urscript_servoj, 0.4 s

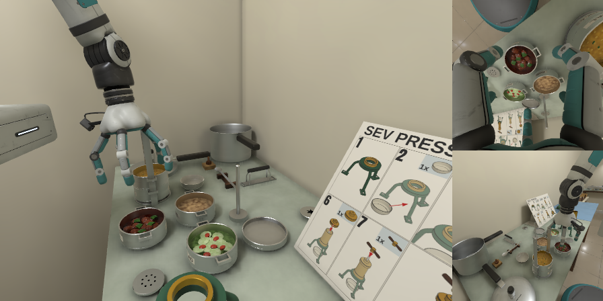R joints -48 14 140 -23 27 45, 319 218 160, 14 -12 -98, 91 41 8, 134, tips 0 -75 147, 71 -23 147, 44 60 147, -44 61 147, -72 -24 147. Torso joints 774. Base. Camera 505 -295 373, 3 94 -33, 100 -4 -2
servoj([-0.8334, 0.2412, 2.4512, -0.4092, 0.4797, 0.7784])
rq_move(40)
set_thumb([0.000, -0.075, 0.147])
set_index([0.071, -0.023, 0.147])
set_middle([0.044, 0.060, 0.147])
set_ring([-0.044, 0.061, 0.147])
set_little([-0.072, -0.024, 0.147])
set_torso([0.774])
set_base([0.000, 0.000, 0.0000])

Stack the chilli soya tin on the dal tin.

servoj([-0.7009, 0.3814, 2.5202, -0.5112, 0.1784, 0.8067])
set_index([0.072, -0.023, 0.147])
set_middle([0.044, 0.061, 0.147])
set_ring([-0.043, 0.060, 0.147])
set_little([-0.072, -0.023, 0.147])
